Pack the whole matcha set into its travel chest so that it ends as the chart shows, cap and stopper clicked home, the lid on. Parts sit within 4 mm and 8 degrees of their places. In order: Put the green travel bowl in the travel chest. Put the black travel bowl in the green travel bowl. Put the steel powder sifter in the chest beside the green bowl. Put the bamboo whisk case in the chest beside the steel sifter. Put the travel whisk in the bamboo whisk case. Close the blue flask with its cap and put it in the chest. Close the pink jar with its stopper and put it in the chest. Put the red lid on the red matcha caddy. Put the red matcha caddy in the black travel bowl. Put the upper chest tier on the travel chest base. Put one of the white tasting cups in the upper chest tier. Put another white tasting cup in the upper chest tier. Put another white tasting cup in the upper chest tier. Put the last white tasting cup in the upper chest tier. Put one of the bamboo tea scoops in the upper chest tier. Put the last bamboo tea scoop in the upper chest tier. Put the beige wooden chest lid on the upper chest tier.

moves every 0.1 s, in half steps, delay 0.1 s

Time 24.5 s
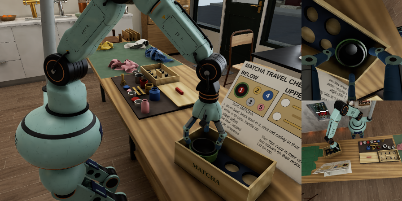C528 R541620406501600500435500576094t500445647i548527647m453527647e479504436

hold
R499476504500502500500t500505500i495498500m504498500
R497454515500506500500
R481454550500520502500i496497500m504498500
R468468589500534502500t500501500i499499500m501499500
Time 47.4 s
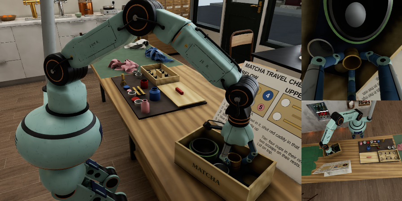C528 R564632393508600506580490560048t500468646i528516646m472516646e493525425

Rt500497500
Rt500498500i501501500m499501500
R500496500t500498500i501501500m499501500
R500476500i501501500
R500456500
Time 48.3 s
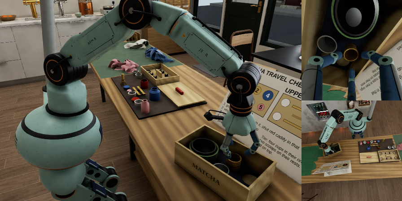C528 R564621393508599506580490560054t500465646i530517646m470517646e490520426

R500500500
hold
R500496500t500504500i496498500m504498500
R498476502
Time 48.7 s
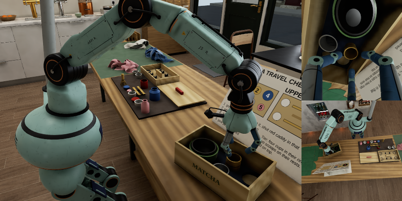C528 R564620393508600506580490560053t500465646i530517646m470517646e490520426

R494458511t500504500i496498500m504498500
R475456541t500501500i499500500m501500500
R455464575498500502500t500506498i492495497m508495497
R441476598t500502500i499499500m501499500
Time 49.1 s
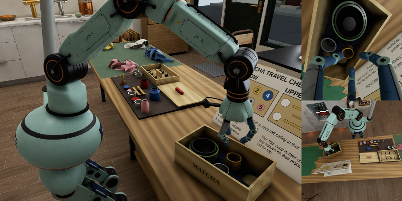C528 R558612402508600505580491560043t500470646i525515646m475515646e484510433

R434488606t500506499i492495498m508495498
R432496608500498502500t500498501i502502501m498501501
R434500608501498504500t500505499i494497498m506496498
R435500610t500498501i504502502m496502502
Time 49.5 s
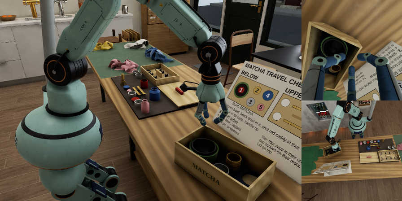C528 R543610425507600505579492560035t500473646i522513645m478512645e472497446

R433500610500500502500
R432502606
R434502608501498504500
R436500607499498504500i501501500m499501500
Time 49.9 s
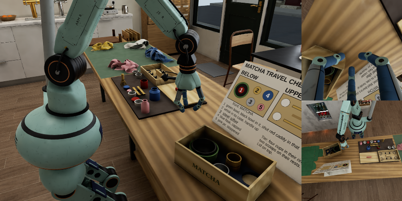C528 R528610449506600504579493561041t500472646i525514647m475514647e461489456

R435500610
R433500610
R434502608
R435502610501500504500
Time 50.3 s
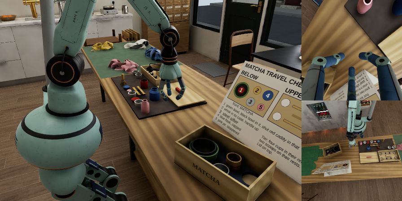C528 R513611473505600503579494561042t500471646i525514647m475514647e451485463

R435502610
R434500608
R434500608500498502500
R435502610
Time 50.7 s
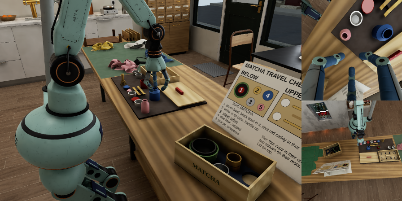C528 R498611496504600501579496561042t500471646i525515647m475514647e445483467

R435502612503500504500
R435500612503500504500
R435500612
R437502609501500504500
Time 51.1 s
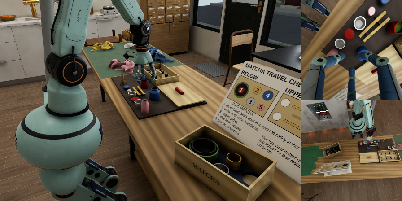C528 R483611520503600501579497562042t500471646i525515647m475514647e444484474

R435502612
R435502612500498502500
R435502610
R435504610501500504500
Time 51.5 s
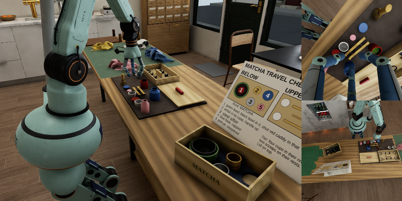C528 R468611544502600500578498562042t500471646i525515647m475514647e443488486

R437506611
R442514604
R448520591
R461526566
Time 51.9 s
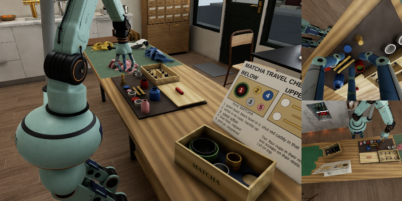C528 R454614568501600500578500562042t500471646i525515647m475515647e441495501

R479528539500498502500
R491520518
R499508506502500502500
hold
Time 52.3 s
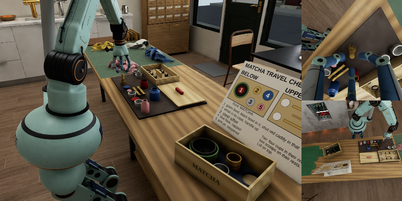C528 R452618571500600500578500562042t500471646i525515647m475515647e441498506

hold
R500516500t500506500i494497500m506497500
R502534500t500512500i489494500m511494500
R502538500t500512500i489494500m511494500
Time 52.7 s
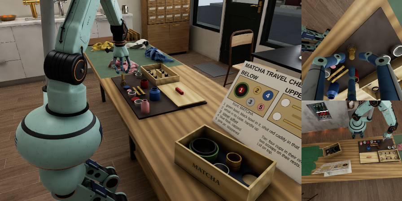C528 R452621571500600500578500562032t500477647i521512647m479512647e442499508

R500532500t500504500i497498499m503498499
R500520500t500507497i490494495m510494495
R500506500t500504500i496498500m504498500
Rt500507497i491495496m509495496
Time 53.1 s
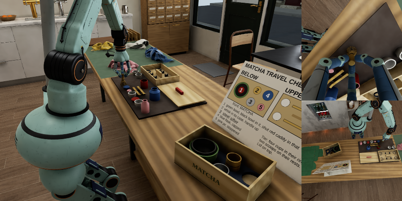C528 R452626571500600500578500562013t500485646i512507645m488507645e442501510

Rt500514493i483490489m517490489
Rt500519488i476486481m524486481
R500498500t500517490i479488484m522487484
R500484500i479488485
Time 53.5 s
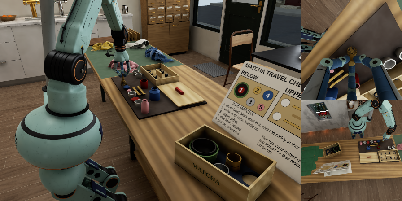C528 R452626571500600501578500562009t500487645i511506644m489507644e442501510

R500468500t500518489i478487484m523486483
R500456500i477487484
R500448500t500519489
R500454500i477487483
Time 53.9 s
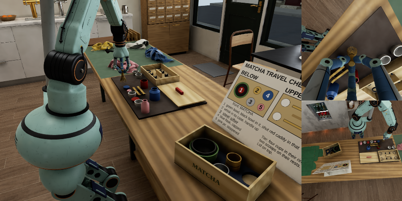C528 R452615571500600501578500562009t500487645i511506644m489507644e441497505

R500468500
R500484500
R500494500
hold
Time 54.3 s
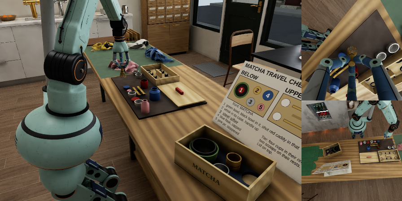C528 R452612571500600501578500562009t500487645i511506644m489507644e440496503

hold
R508486488
R519470470
R536468441
